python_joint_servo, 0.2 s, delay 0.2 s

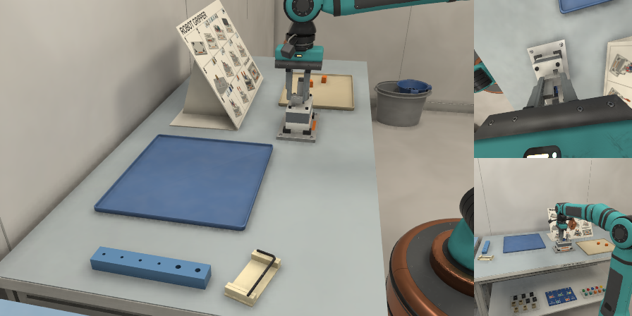R joints -21 -4 102 0 82 97, 581 199 101, 0 0 -100, 97 23 0, 28. Camera 254 1189 495, 39 -78 -48, -90 -44 -2
arm.servo_j([-0.366, -0.067, 1.773, -0.001, 1.432, 1.700])
arm.gripper.move(0.028)

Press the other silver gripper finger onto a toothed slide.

arm.servo_j([-0.367, -0.068, 1.792, -0.001, 1.415, 1.716])
arm.gripper.move(0.000)
